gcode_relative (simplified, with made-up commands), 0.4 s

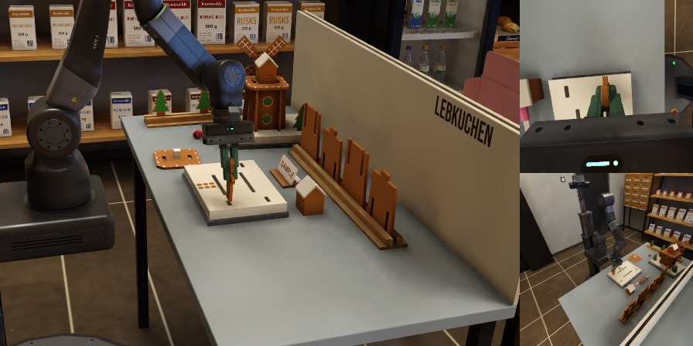R 434 -152 113, 0 -30 -95, -100 2 0, 8. Base. Camera -9 -1570 775, 31 86 -40, 95 -32 4

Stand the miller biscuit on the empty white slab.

G91 G1 X0.2 Y-1.4 Z-8.4 A2.0 B-0.2 C0.1 S8.4
